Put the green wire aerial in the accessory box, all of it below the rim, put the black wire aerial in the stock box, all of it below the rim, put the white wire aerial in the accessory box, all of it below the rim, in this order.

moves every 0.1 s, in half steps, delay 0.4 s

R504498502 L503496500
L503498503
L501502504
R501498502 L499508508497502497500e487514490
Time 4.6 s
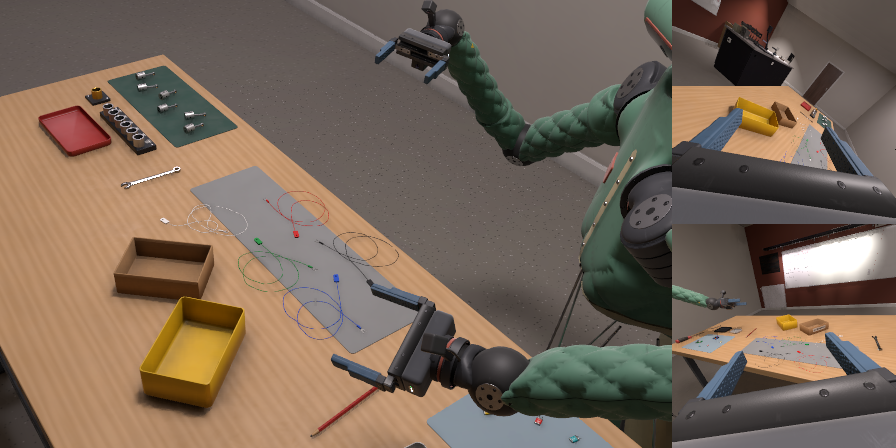C538 R541692629449507415414490551110e640786709 L513699444414507551546465581110e667639376

L499514511498502494500e485520489
L499520517496504493500e481528484
L497528524497504490500e476536481
L495534528495504488500e471542478
L494540534494506487500e467548476
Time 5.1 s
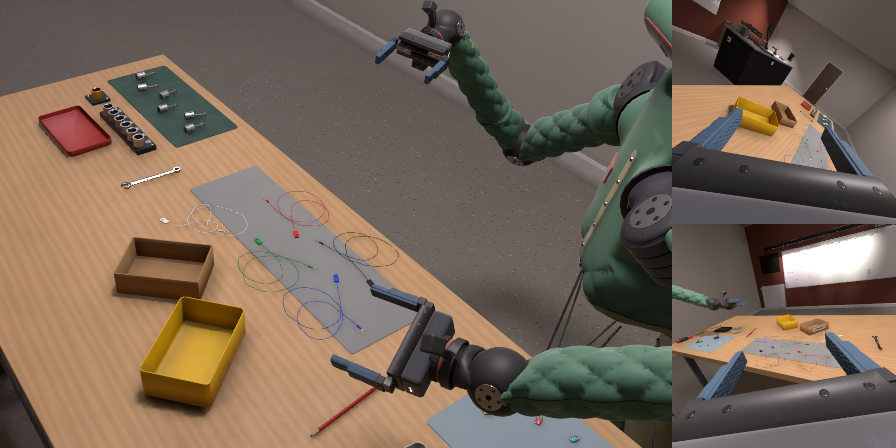C538 R542692629449507415414490551110e640786710 L513700444415508552546465581110e666639375

L493544538493506485500e461554475
L492546541490506485500e458558475
L493550548489508483500e451564476
L492550549489508483500e448566476
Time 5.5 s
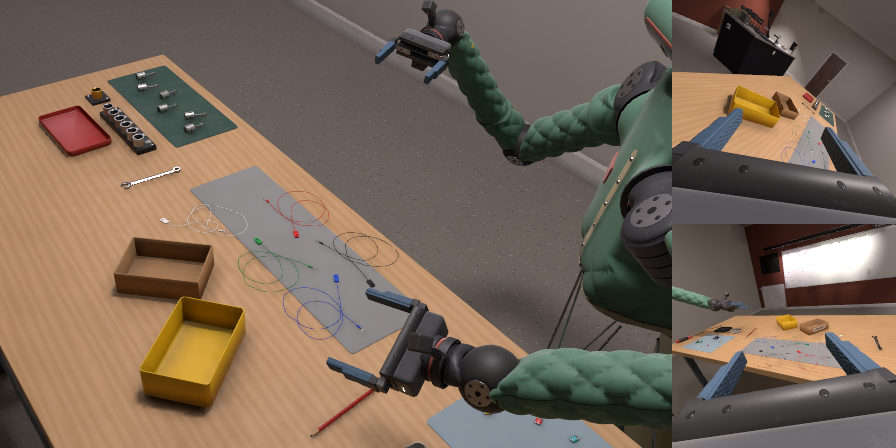C538 R541692629449507415414490551110e640786709 L512706448417515554546463581110e663646372

L491552552486508483500e438568479
L491552555483508483500e432570481
L491548555481506484500
L490548556480506486500
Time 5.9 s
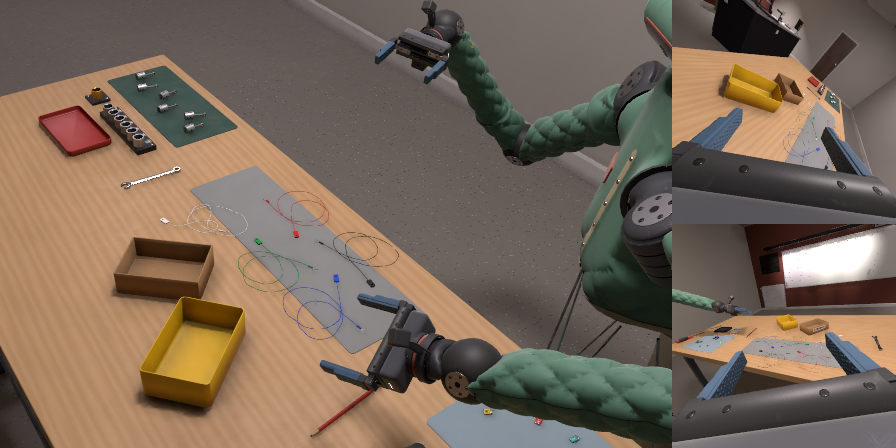C538 R541692629449507415414490551110e640786710 L510716457422527556546463581110e656657367

L488540554478504487500e417570494
L488536554477504488500e415572499
L487528553475502489500e410570502
L486526551475502489500e407566508
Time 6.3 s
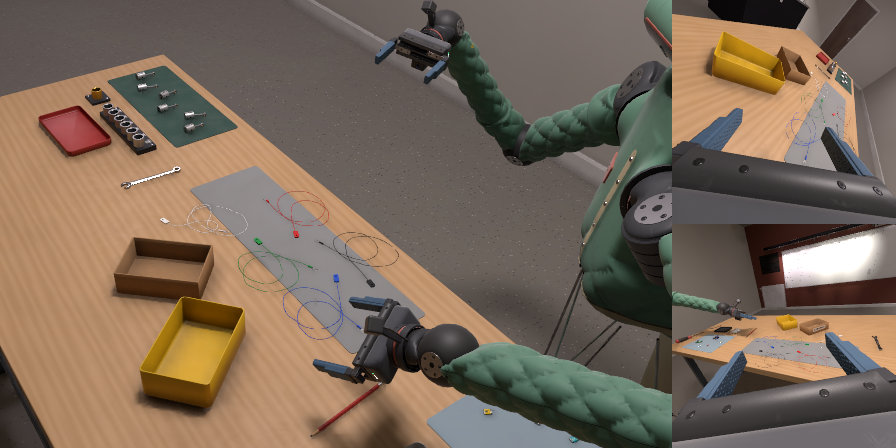C538 R541692629449507415414490551110e640786710 L507728467429543556546467583110e644671363

L483514548476500494500e408556512
L486514546475498495500
L485502544475498498500
L484498543475496498500
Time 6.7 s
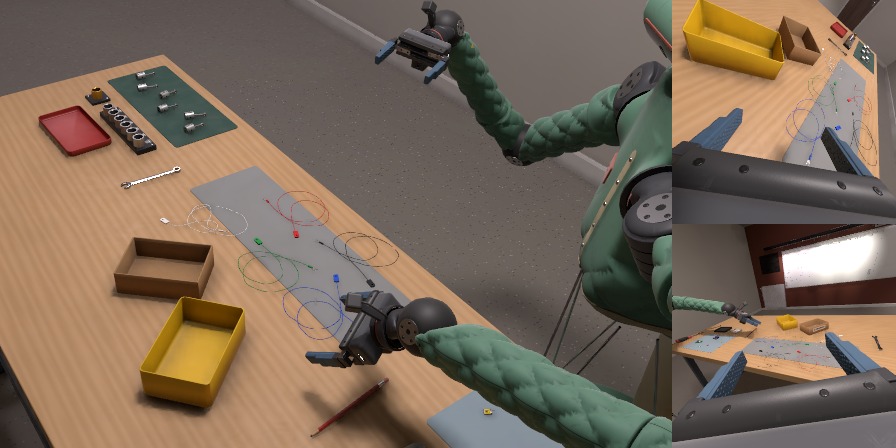C538 R541692629449507415414490551110e641786710 L504736478435557550546477586110e628685363

L483492538474494501500
L486486536477494504500
L487480534478494505500e415528535
L488476529481492506500e423518533
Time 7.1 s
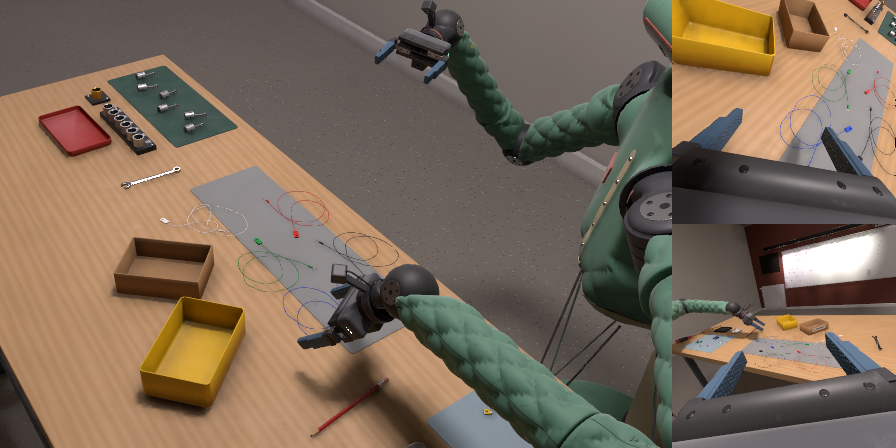C538 R541692629449507415414490551110e640786710 L500739488437568539545490589110e610694366

L489474527481492506500
L491474526484492506500
L494474524487492506500
L496474519487492506500
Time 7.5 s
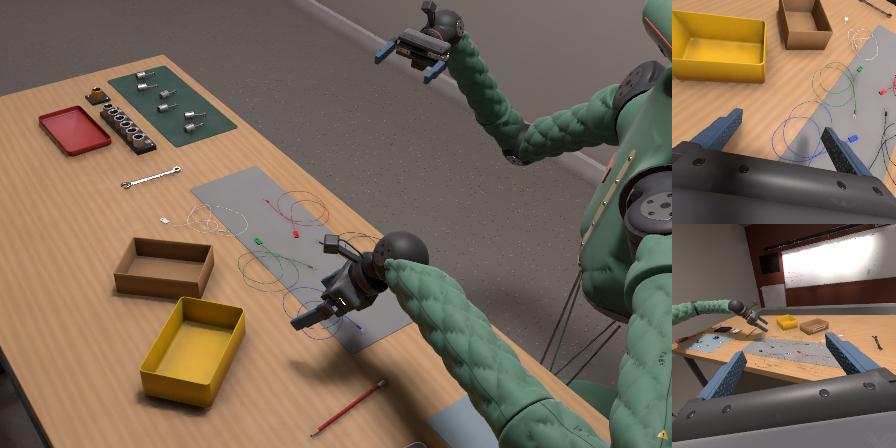C538 R541692629449507415414490551110e640786710 L497738495435572525541506591110e594701371

L496476517488494505500
L497478515491496505500
L499482511494496505500
L502484509495496504500
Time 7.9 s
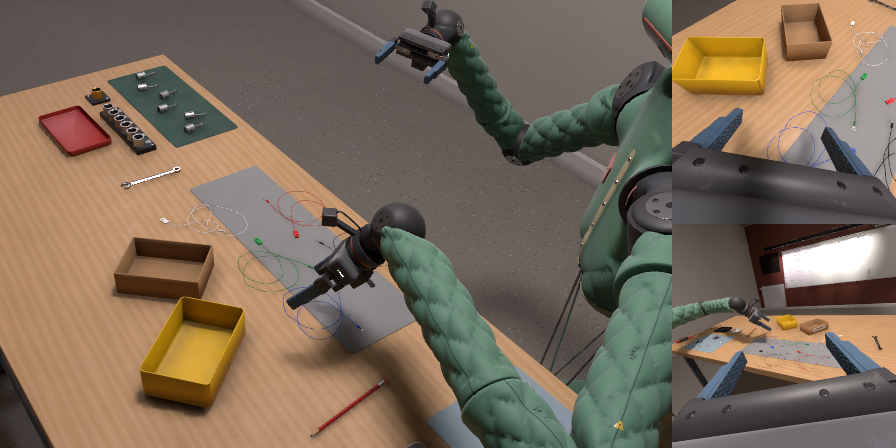C538 R541692629449507415414490551110e640786710 L494733500431572513535518592110e581704378

L502490506
hold
L501496502
hold
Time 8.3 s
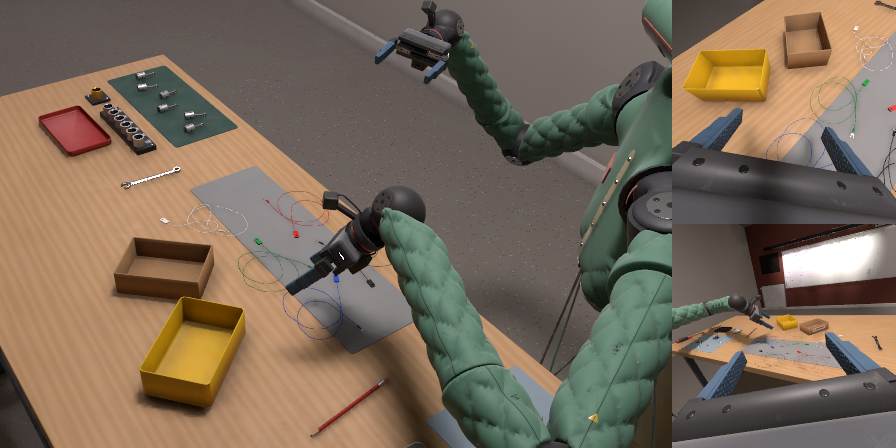C538 R541692629449507415414490551110e640786710 L493729503429570505531525592110e574705382

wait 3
L503496500
L504494502
hold
L504494502
hold
hold
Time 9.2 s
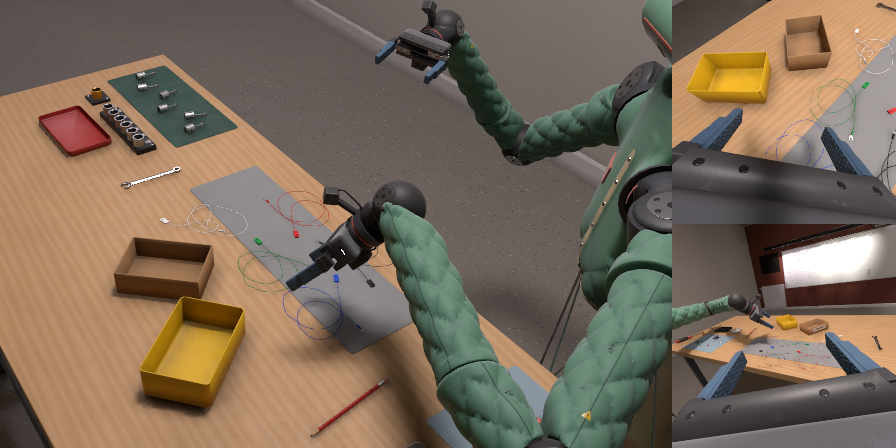C538 R541692629449507415414490551110e640786710 L493728503428570504530526592110e572705383

L499500517499500496493e474500516
L491504536501500492475e453504532
L480508564504502483500
L472514584503502476460
L469516602505504472479
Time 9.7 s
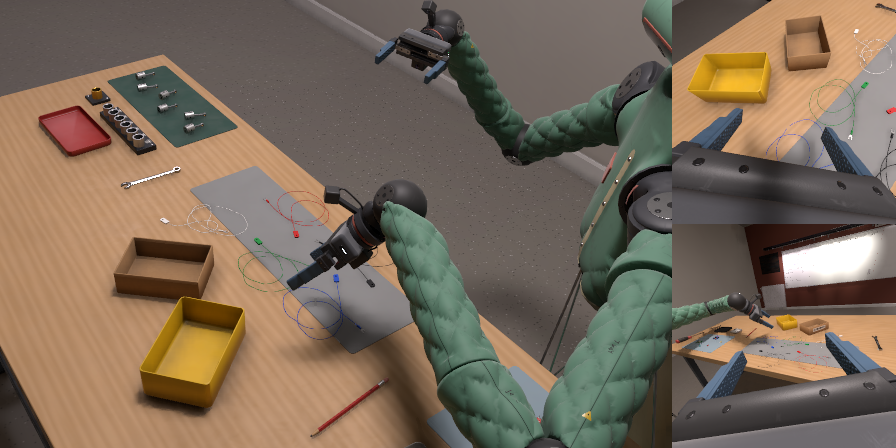C538 R541692629449507415414490551110e640786710 L493727503428570504530526592110e572705383

L470520604507504471484
L474526593507504471500e419514590
L477534582503502469500
L482536562499502467500
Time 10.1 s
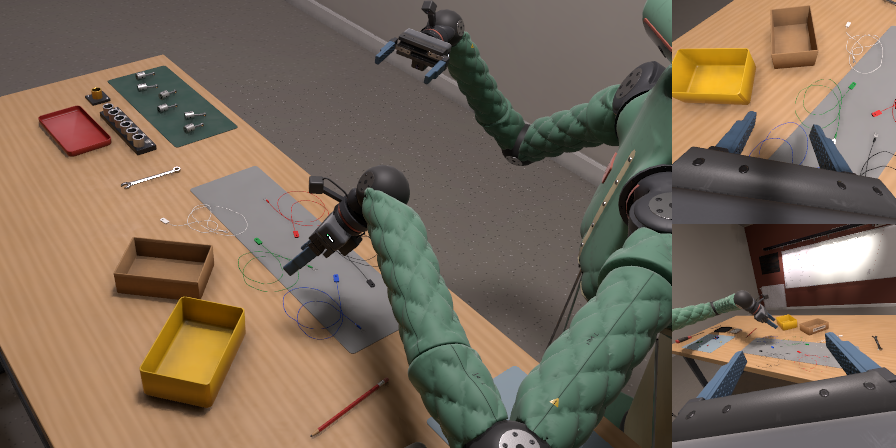C538 R541692629449507415414490551110e640786710 L489730515437577506534521592066e559706393

R503496500 L487538550494502465496
L490540540492500462500
L490542537493500464500
L490538529494500468500
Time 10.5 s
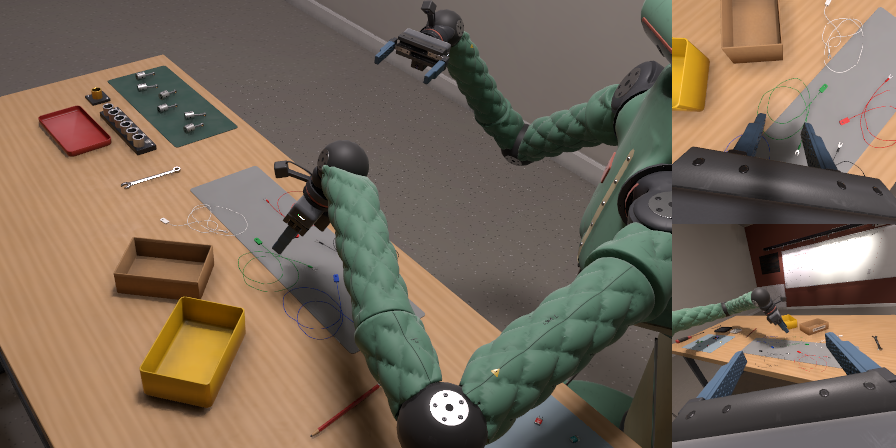C538 R541692629449507415414490551110e640786710 L483736534455589510539510592050e543709410

L496528519496500477500
L501514510497500487500
hold
L502498499
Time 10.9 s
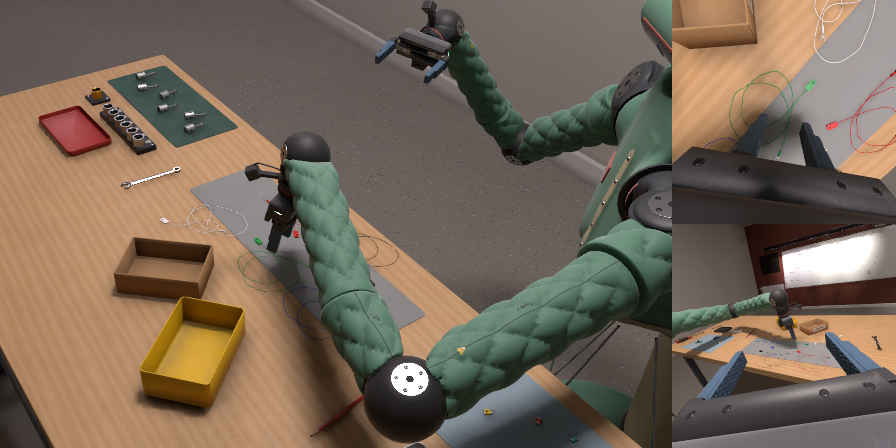C538 R541692629448507415414490551110e640786710 L480745544480598506541503591046e533713423

hold
hold
hold
L500496497
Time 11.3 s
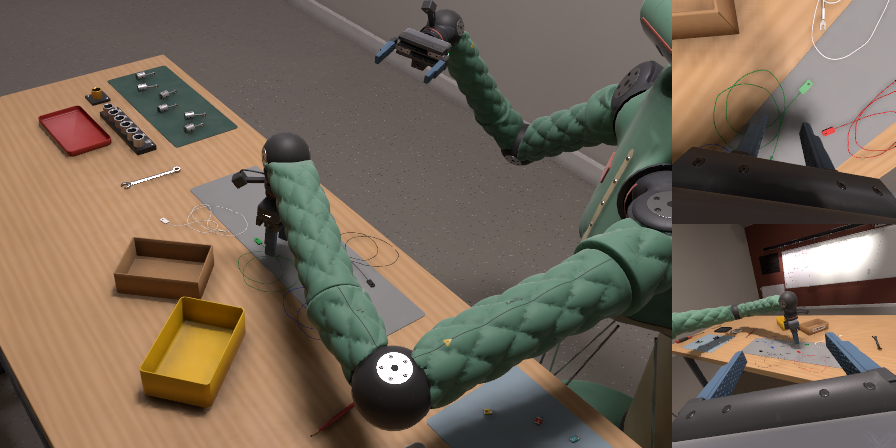C538 R541692629449507415414490551110e640786710 L479749547491600504541501591046e530714428

hold
L500498497
hold
R503498500 L502498499
hold
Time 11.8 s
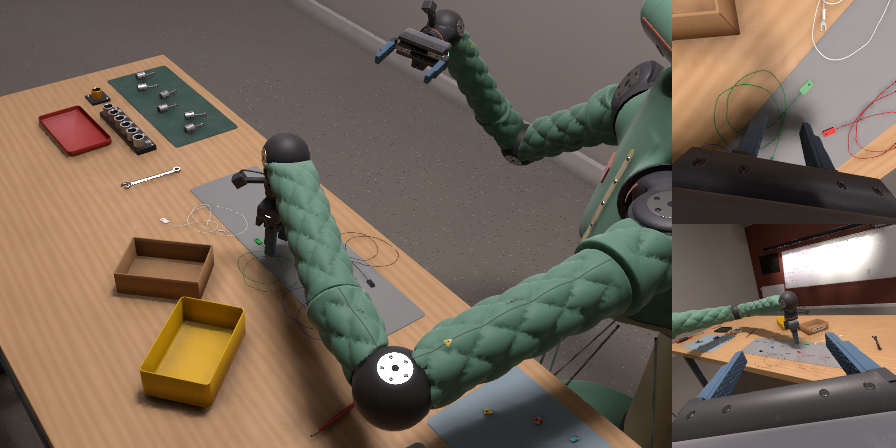C538 R541692629449507415414490551110e640786710 L479749546490599504541501591046e530714428

L502498499500500500495
L502502499
L502508499501502502497
L500510500
L499508498500502500497
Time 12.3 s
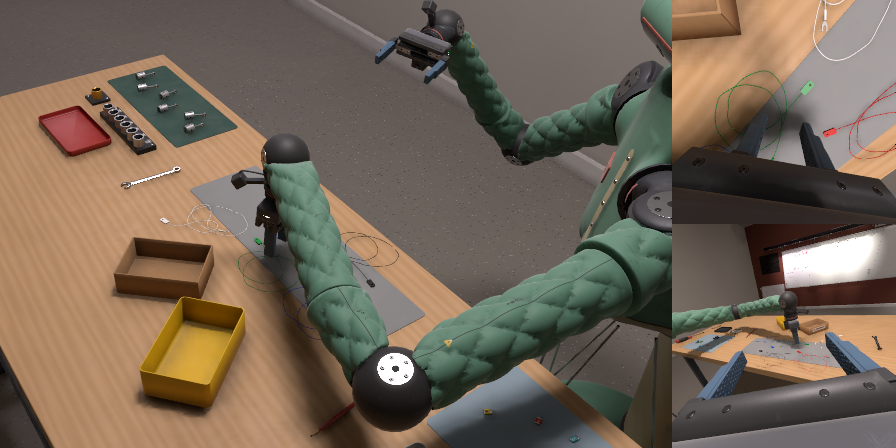C538 R542692629449507415414490551110e640786710 L479749546490599504541501591046e530714428

L502508499
L502508499502500499497
L502506499
L499504498
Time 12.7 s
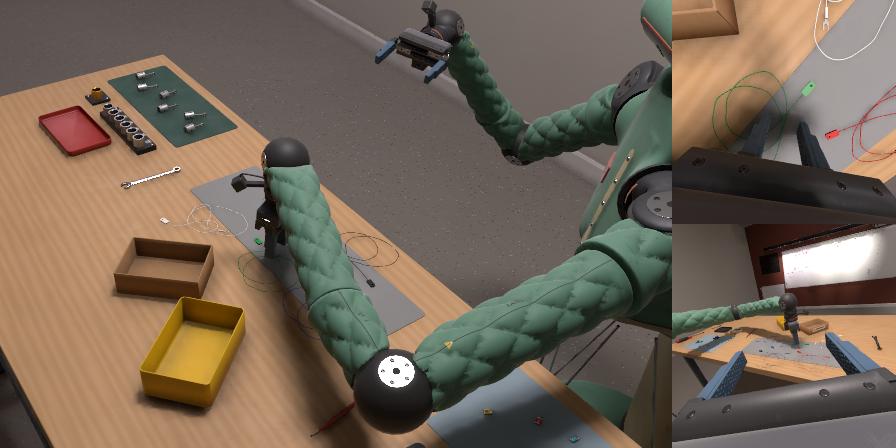C538 R542692629449507415414490551110e640786710 L478751546490599504542500591035e531715428

L502504499
L503506500
L503504500
L500504500
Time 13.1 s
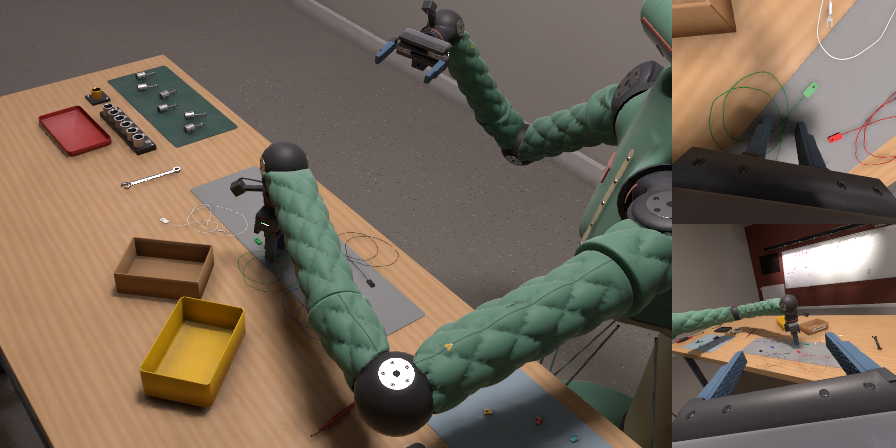C538 R542692629449507415414490551110e640786710 L478753546491599505542500591032e531716428

L502498499
hold
hold
hold
hold
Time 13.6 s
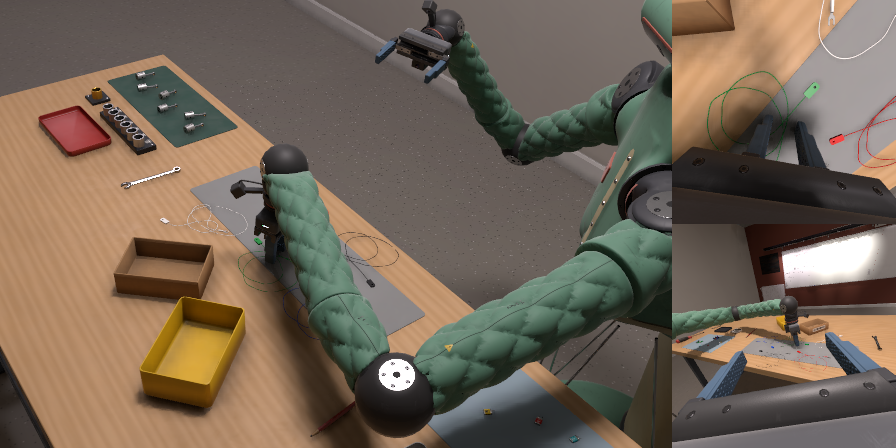C538 R542692629449507415414490551110e640786710 L478755546491599505542500591032e531717428

hold
L500498500498502501500
L498500501498502501496
hold
L500500500501500502496
L502500499501500502496
hold
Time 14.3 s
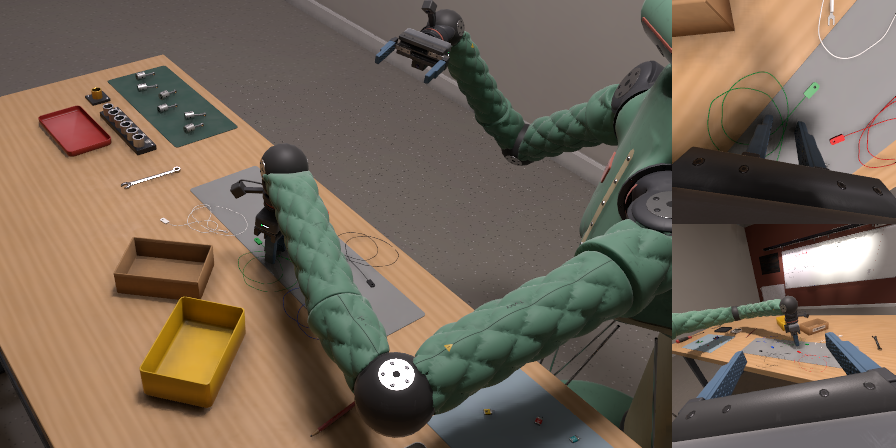C538 R542692629449507415414490551110e640786710 L478755546491599504543500590032e531717428

hold
L502500499500500500496
hold
L502500499500500500496
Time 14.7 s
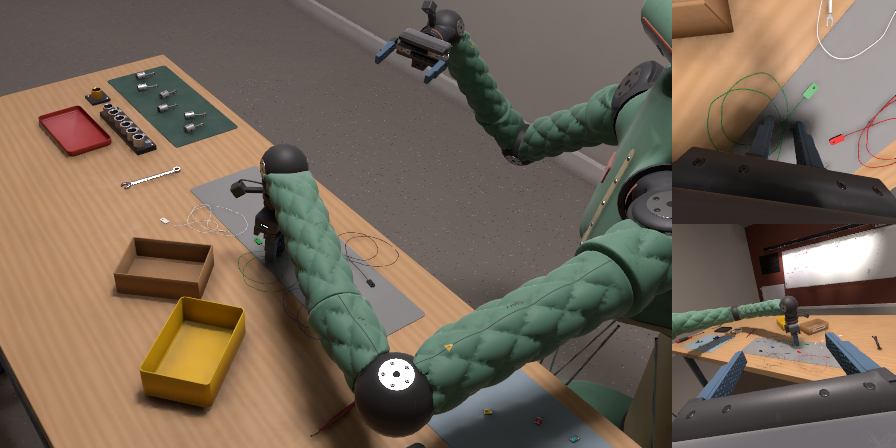C538 R542692629449507415414490551110e640786710 L478755546490599505543500590025e531717428

hold
L502500499500500500496
hold
L500500500498500501497
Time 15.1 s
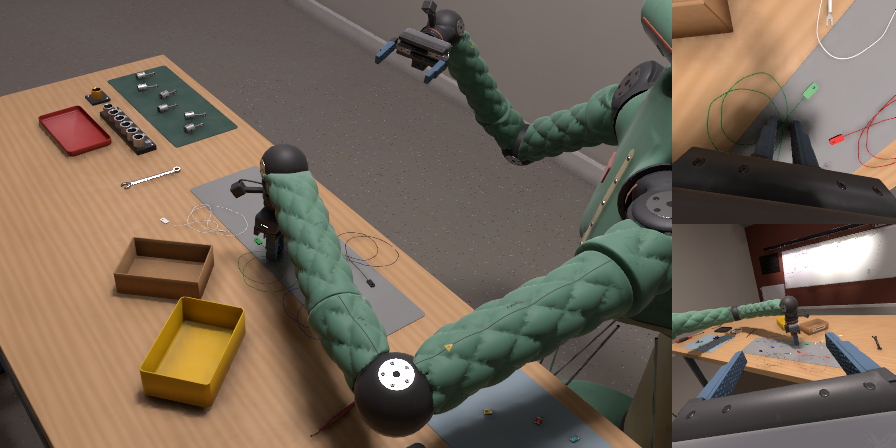C538 R542692629449507415414490551110e640786710 L478755546490599505543500590017e531717428

hold
L500500500500500500497
hold
L502500499501500502497
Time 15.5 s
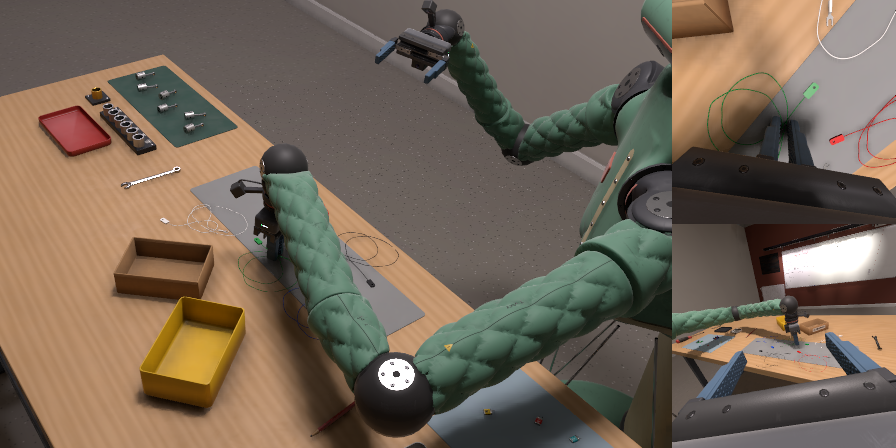C538 R542692629449507415414490551110e640786710 L478755546491599505543500590009e531717428

hold
hold
hold
hold
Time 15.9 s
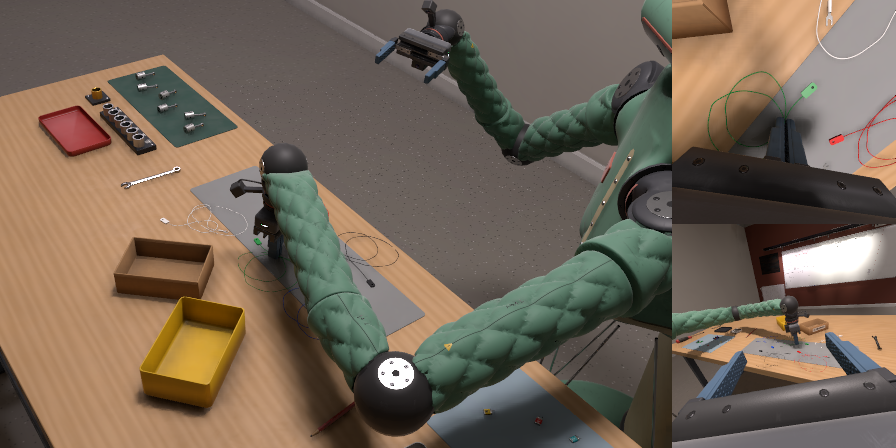C538 R542692629449507415414490551110e640786710 L478755546491599504544500590000e531717428

hold
L502484499500498500500
L500464497501498502500
L495436497503498513500
L490416495506496526500
L490402495510496533500
L488398495510496536500
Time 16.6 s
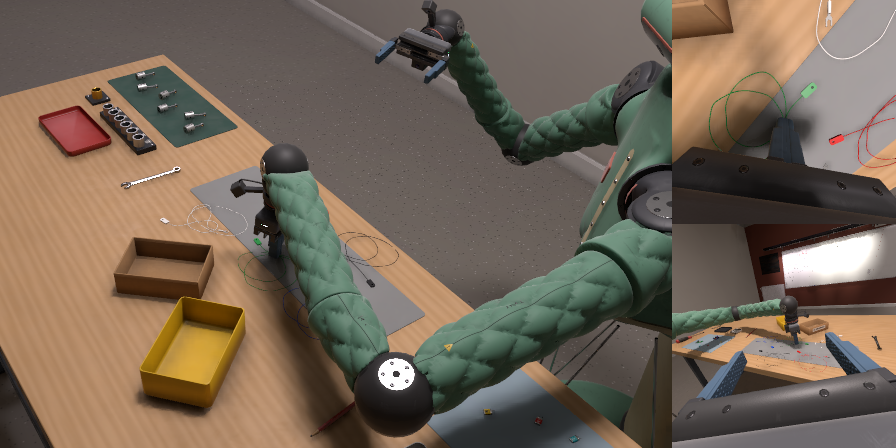C538 R542692629449507415414490551110e640786710 L478754546490599505543500590000e531717428

L482396491511496538500
L479402491511496538500
L474412488511496538500e512476480
L463420484511496538500
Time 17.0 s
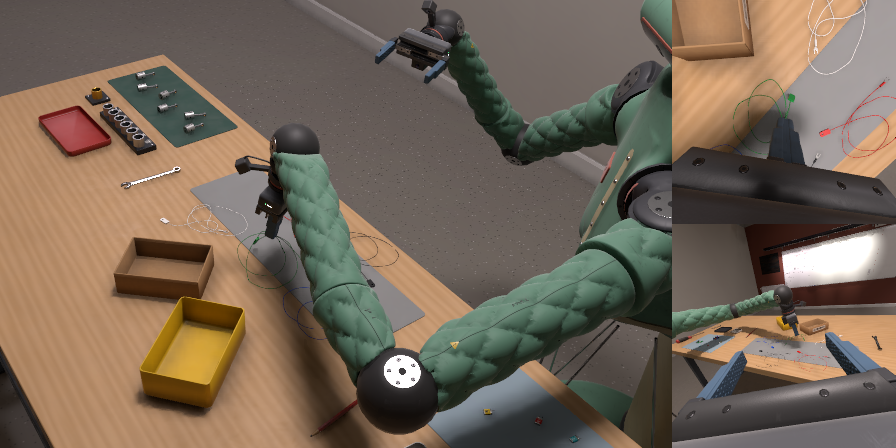C538 R542692629449507415414490551110e640786710 L476739545475597508541503591000e532711425

L451434479507494530500
L436446473507494523500
L418460468504492517500
L404472461503490513500
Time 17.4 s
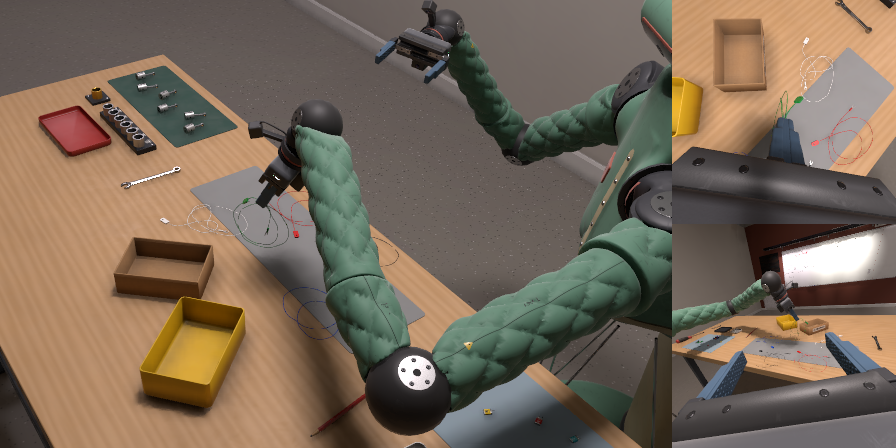C538 R542692629449507415414490551110e640786710 L471719543450585514537506593000e535705420

L398486460503490510500
L397494459503490510500e492504512
L404500461502490509500
L414498463502492509500
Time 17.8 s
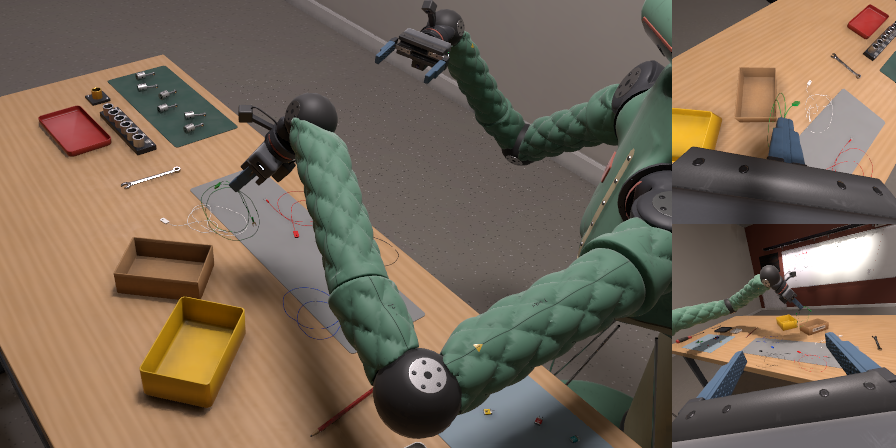C538 R542692629449507415414490551110e641786710 L458708538435575515531508595000e536703417

L434498472501494507500
L458498481
L482498494500498503500
hold
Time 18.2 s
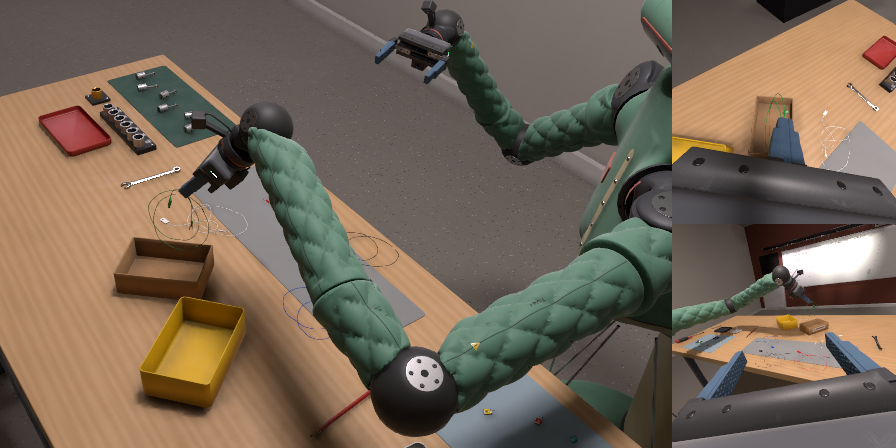C538 R541692629449507415414490551110e640786710 L437707530430570512524508597000e536703418

hold
hold
hold
hold
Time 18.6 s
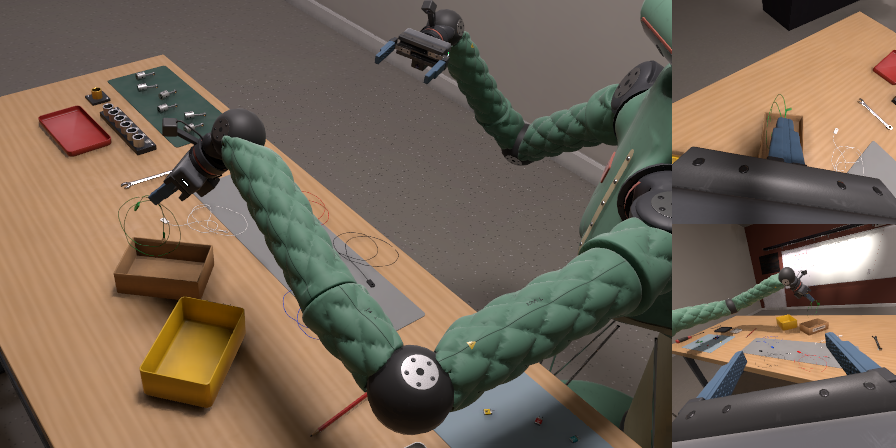C538 R541692629449507415414490551110e641786710 L426707525427568510521508597000e535704419

hold
L504496502
hold
hold
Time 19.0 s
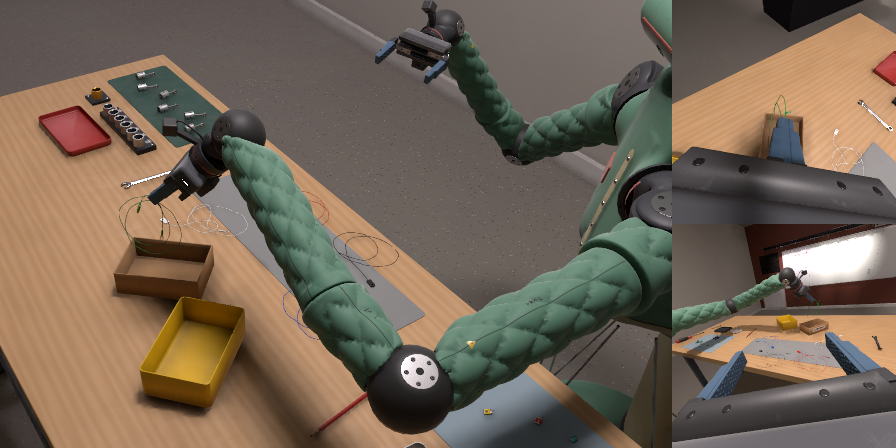C538 R542692629449507415414490551110e641786710 L426707525427568510521508597000e535704419

hold
hold
hold
hold
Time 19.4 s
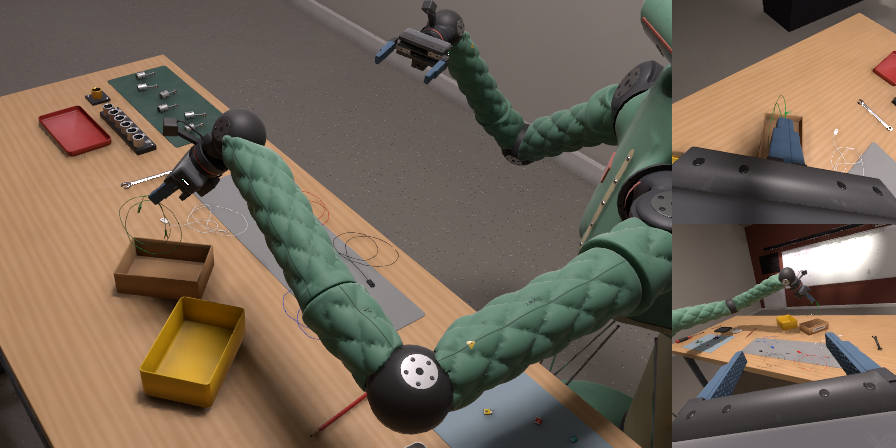C538 R542692629449507415414490551110e641786710 L427707526427568510521508597000e535704420

hold
hold
L504512499500500497500
L506532498499500493500
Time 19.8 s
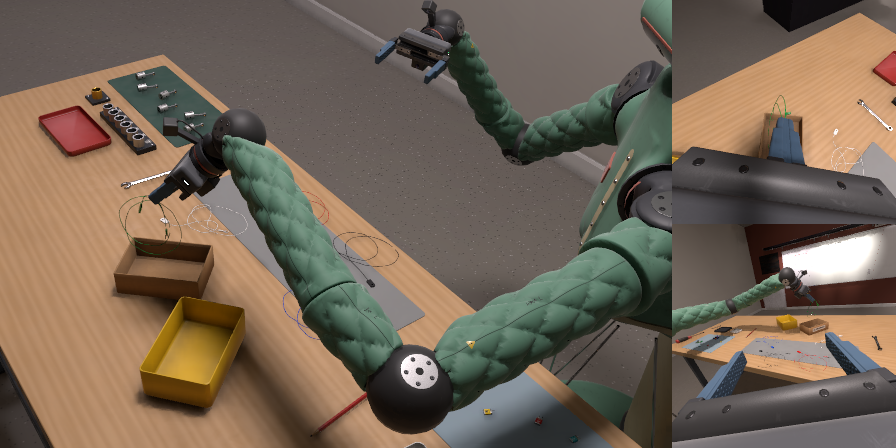C538 R542692629449507415414490551110e641786710 L427707526427568510521508597000e535704420

L507556496497500484500
L509570495496500480500
L508572491496500480500e495516510
L506568485496500483500
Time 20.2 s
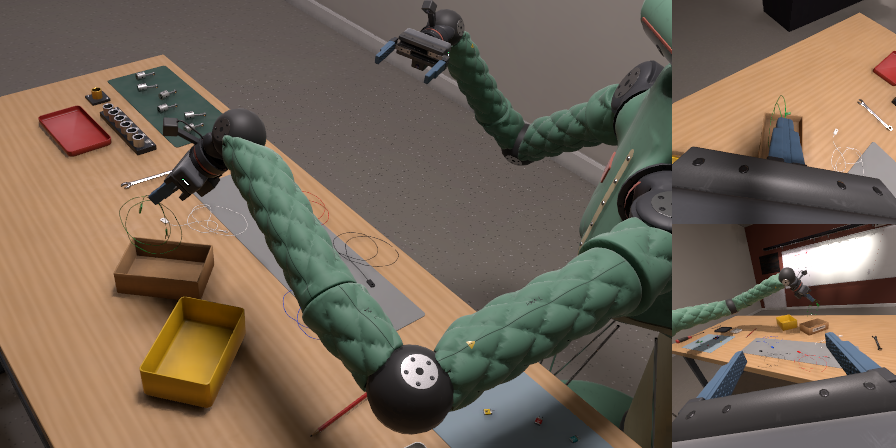C538 R542692629449507415414490551110e641786710 L427708526428568510521508597000e535704419

L500554479497498484500
L499550480497500484500
L502542499498500486500
L508536522501500489500
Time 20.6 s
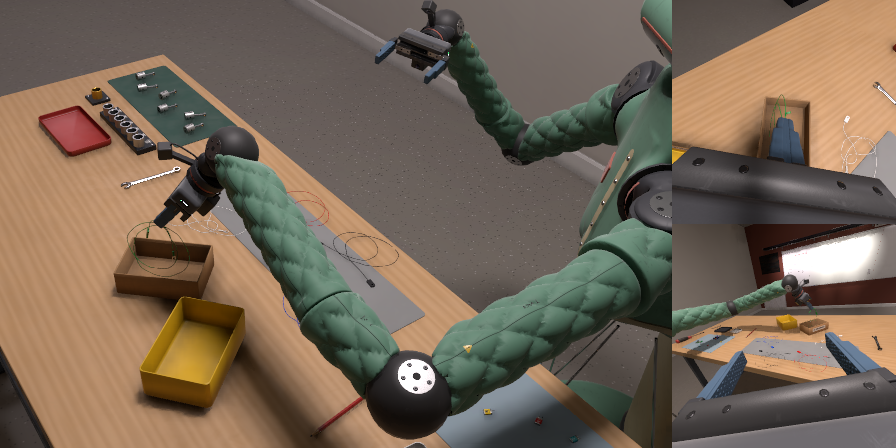C538 R541692629449507415414490551110e640786710 L428722524437577508522508597000e535708420

L514534541502500490500
L512532542501502492500
L511534538501502492500
L509536526499500490500
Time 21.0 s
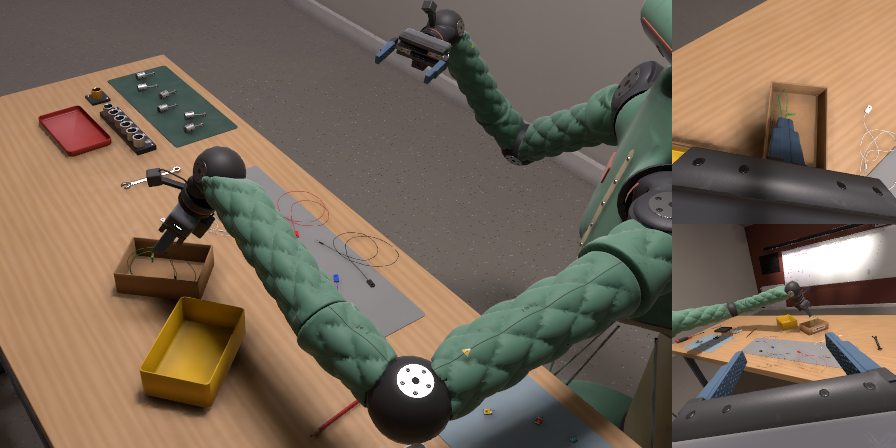C538 R542692629449507415414490551110e640786710 L427733521445584506522507597000e535710420

L506540516499500490500
L506544513499500490500
L506540510499500490500
L504530507499500493500
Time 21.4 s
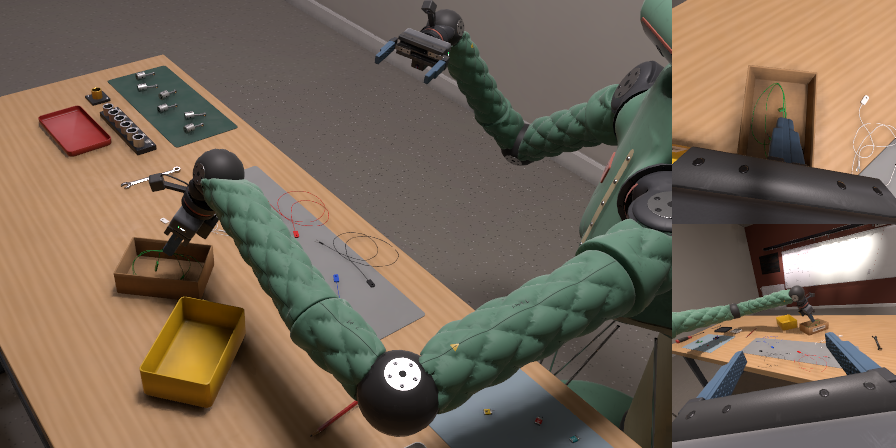C538 R541692629449507415414490551110e640786710 L429741530451587508524505597000e532713426

L501514504499500496500
hold
L503496500
hold
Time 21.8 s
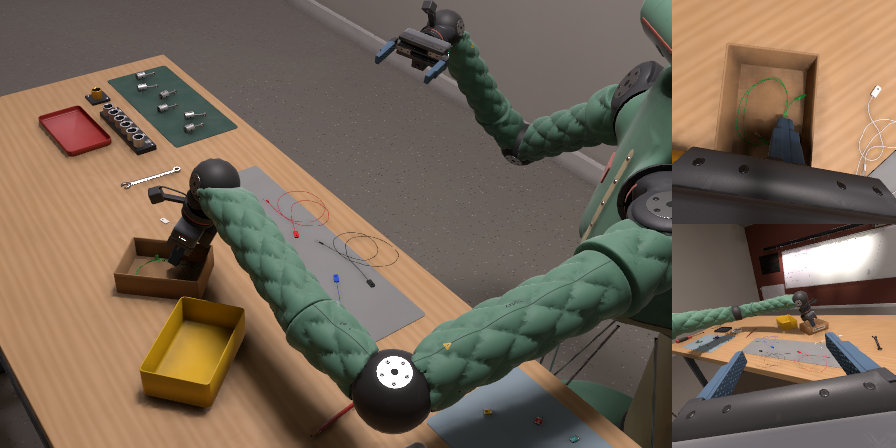C538 R542692629449507415414490551110e640786710 L430750533458590507524503597000e530717429

L503496500
hold
hold
hold
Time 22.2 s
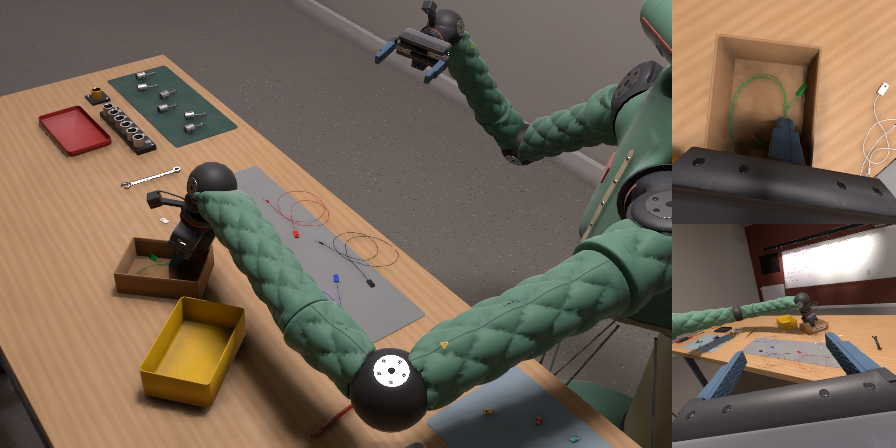C538 R542692629449507415414490551110e640786710 L430752533460591507524503597000e530717430

hold
hold
L502496499501500502516
hold
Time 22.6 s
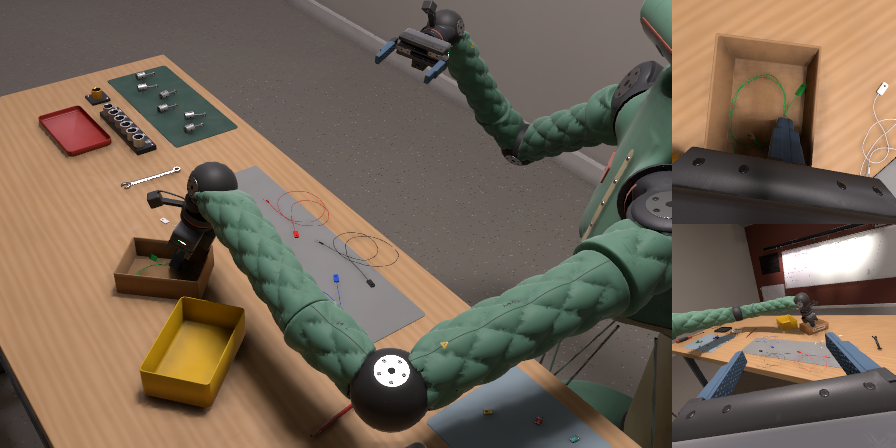C538 R542692629449507415414490551110e640786710 L430752533460591507524503597000e530717430

L503496500500500500500
hold
hold
L502496499
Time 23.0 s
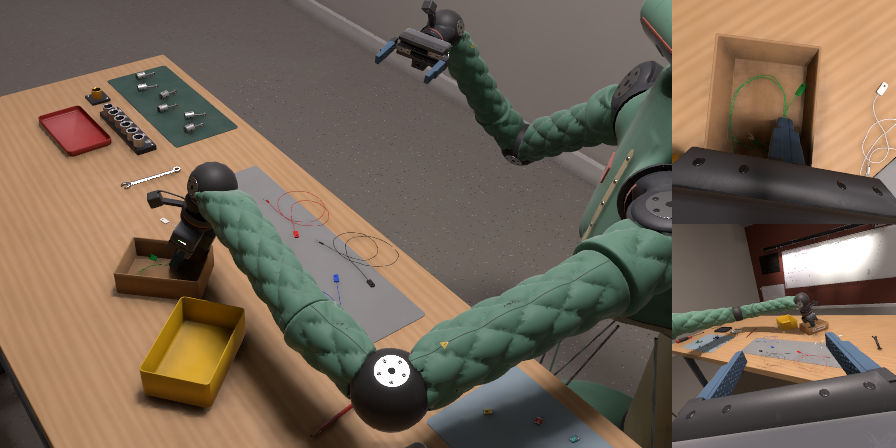C538 R542692629449507415414490551110e640786710 L430752533460591507524503597000e530717430

L502490499
L502480499
L502466499500500500504
L502450499e492480509
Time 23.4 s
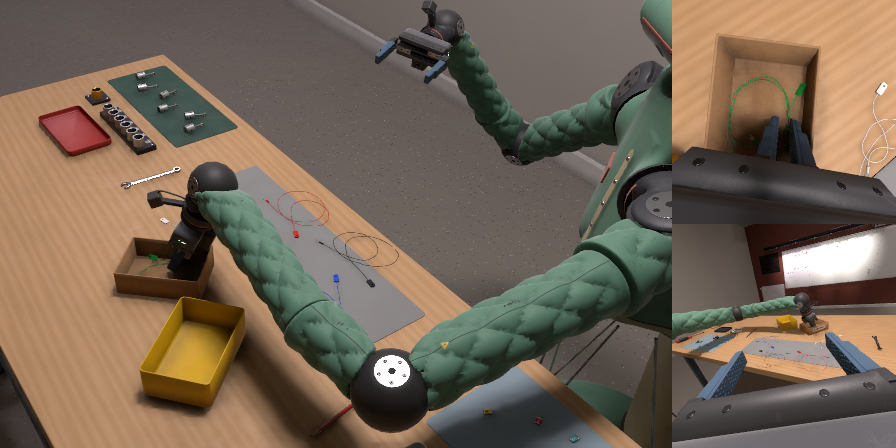C538 R542692629449507415414490551110e640786710 L430752533460591507524503597016e530717430

L500440494501500504515
L498436488502500514500
L497438487504500520504
L497450487503500519500
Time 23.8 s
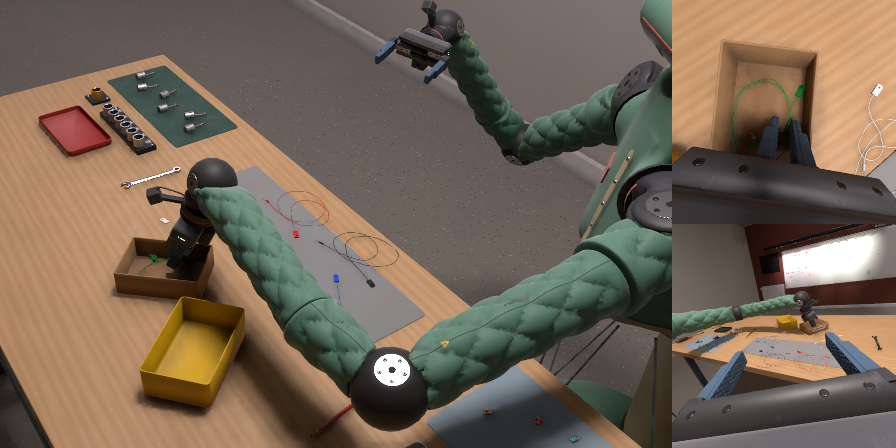C538 R542692629449507415414490551110e640786710 L430749533460591507524503597016e529716430

L498468491502500512500
L499486496500500506500
L502494499500500503500
hold
